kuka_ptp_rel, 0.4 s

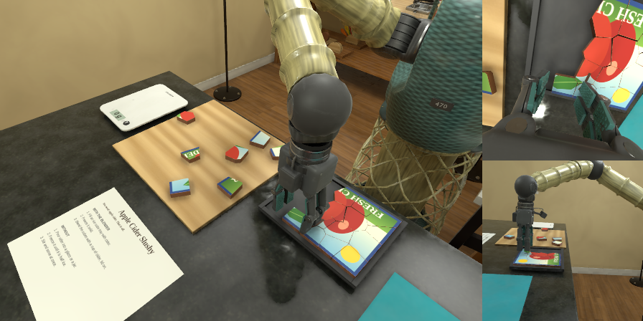R joints 124 27 52 85 -57 -74 54, 839 -130 51, 1 1 -100, 18 98 1, 57. Torso joints 593. Camera 1183 5 505, -58 -46 -68, -62 78 0

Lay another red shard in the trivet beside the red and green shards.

PTP_REL {A1 6.10, A2 6.53, A3 -5.96, A4 5.69, A5 0.32, A6 0.70, A7 23.57}
GRIP(58.6)
SET_torso({t1 -0.8})
